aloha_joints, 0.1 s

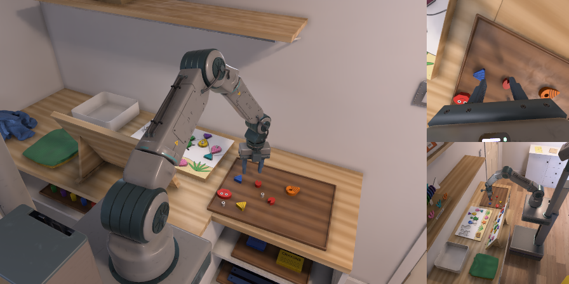R joints -5 57 -20 90 27 38 -60, 620 -79 64, 0 0 -100, 53 -85 0, 51. Torso joints 613. Base. Camera -262 -325 861, 73 34 -59, 44 -90 2
[-0.096, 0.989, -0.346, 1.571, 0.475, 0.664, -1.043, 0.46, 0.613, 0.000, 0.000, 0.000]

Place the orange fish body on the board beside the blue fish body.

[-0.033, 1.031, -0.412, 1.503, 0.533, 0.718, -0.868, 0.46, 0.613, 0.000, 0.000, 0.000]
